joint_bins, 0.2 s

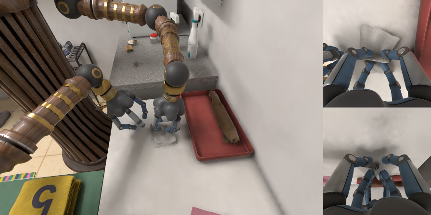R joints 48 78 -103 137 46 -84 32, 567 -94 874, 44 12 -89, 43 84 32, 44, tips 0 -32 179, 32 0 179, 0 32 179, -32 0 179. L joints 14 83 -95 80 94 -86 -56, 684 -64 857, -17 -5 -99, 50 86 -12, 40, tips 0 30 179, 29 0 179, 0 -30 179, -29 0 179. Torso joints 263. Base. Camera 834 -444 1419, -26 62 -74, 94 33 -5

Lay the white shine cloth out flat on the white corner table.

128 129 128 128 128 129 129 58 128 128 128 128 128 128 128 128 128 128 128 128 128 128 128 128 128 128 128 52 128 128 128 128 128 128 128 128 128 128 128 128 128 128 128 128
